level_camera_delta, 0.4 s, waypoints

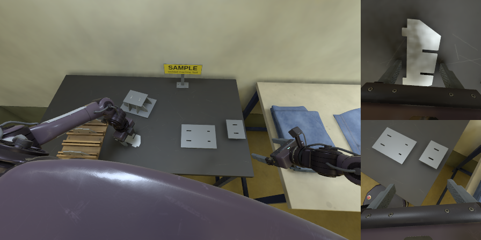R 343 609 220, -31 82 48, 84 0 54, 110. L -277 793 352, 0 100 0, 36 0 93, 80. Base. Camera 1625, 0 86 50, 100 0 0

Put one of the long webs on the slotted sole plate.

R500500500 L500500500500500500460 B500500500
